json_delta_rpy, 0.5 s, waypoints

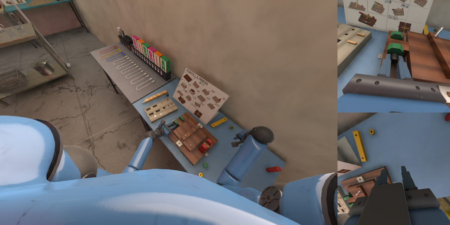R 385 -382 194, 21 -11 -97, -77 -63 -9, 42. L 495 38 60, 68 -60 -43, -66 -75 0, 20. Base. Camera 101 10 869, 53 8 -84, 16 -99 0

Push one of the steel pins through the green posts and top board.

{"right": {"position": {"x": -0.9, "y": -0.5, "z": 0.6}, "rotation": {"roll": -0.1, "pitch": 0.1, "yaw": 0.0}}, "left": {"position": {"x": -0.5, "y": 1.7, "z": -0.2}, "rotation": {"roll": -0.1, "pitch": -0.1, "yaw": 0.0}, "grip": 0.36}, "base": {"forward": -0.3, "left": -0.3, "turn_left": 0.1}}
